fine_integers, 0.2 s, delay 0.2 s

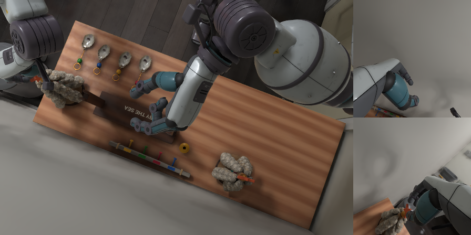R 702 -438 311, -1 -2 -100, 46 -89 1, 24, tips 21 36 153, 34 80 155, 9 80 154. L 696 -87 550, 33 -74 -59, -92 -40 -1, 20, tips 22 -30 154, 23 -87 155, 9 -54 93. Base. Camera 730 10 1166, -7 -3 -100, -36 93 0
70235,-43786,31076,30404,7353,-157,2373,2116,3590,15308,3414,7979,15481,923,8027,15437,69567,-8678,55036,20301,-13428,10438,2045,2175,-2966,15351,2266,-8680,15469,865,-5420,9291,0,0,0

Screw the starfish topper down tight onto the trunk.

70150,-43820,30961,27098,15716,-34,2404,2152,3575,15372,3414,7996,15486,881,8107,15443,69549,-8726,54921,20316,-13425,10426,2022,2183,-2975,15352,2259,-8602,15464,862,-5430,9311,4,5,-2
